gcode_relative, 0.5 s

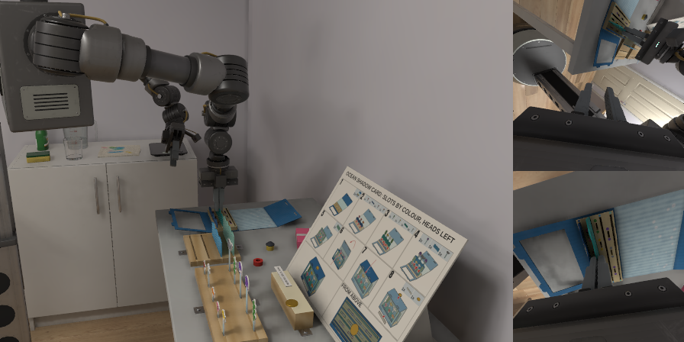R 498 -49 50, 0 0 -100, 97 -24 0, 2. L 443 189 143, -31 -77 -56, 3 -60 80, 25. Base. Camera -69 -1323 602, 46 84 -30, 88 -48 1

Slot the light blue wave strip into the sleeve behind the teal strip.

T1 G91 G1 X-0.1 Y-0.8 Z9.8 A0.0 B0.0 C0.0 S12.6
